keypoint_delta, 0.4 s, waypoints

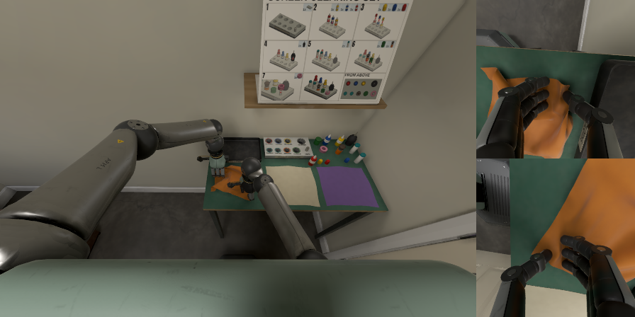R 49 769 343, 0 100 1, -27 -1 96, 14, tips 0 -14 144, 23 17 146, 0 17 146, -23 16 146. L -98 768 468, 0 100 0, 2 0 100, 20, tips 0 20 145, 23 -18 146, 0 -18 146, -23 -19 147. Base. Head 0 54. Camera 786, 0 81 58, 100 0 0

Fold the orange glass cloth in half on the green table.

R519501489502499503497500492t500500500i500499500m500498500r500499500 L493503500499500503499500494t500504502i500500501m500500501r500500500 B500500500
